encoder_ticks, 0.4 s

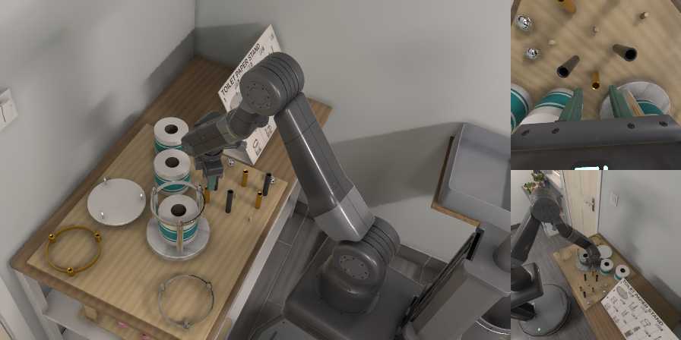R joints 4 53 88 0 39 -56, 560 -97 859, 0 0 -100, -79 62 0, 41. Torso joints 515. Base. Camera 39 702 2066, 27 -58 -76, -83 -54 11
2090,2651,3047,2051,2490,1414,41,515,0,0,2048

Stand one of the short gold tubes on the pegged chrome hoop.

2088,2712,3039,2051,2437,1416,41,515,0,0,2048
